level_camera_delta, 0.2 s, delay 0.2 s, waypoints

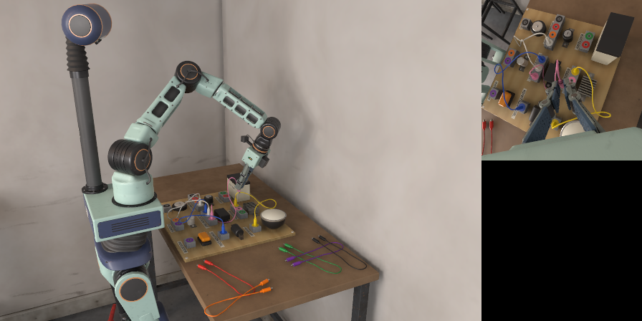R -10 713 1653, -40 89 23, 51 1 86, 11. Base. Camera 873, 0 35 94, 100 1 0

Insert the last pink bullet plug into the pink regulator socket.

R504561528514484526489 B500500500
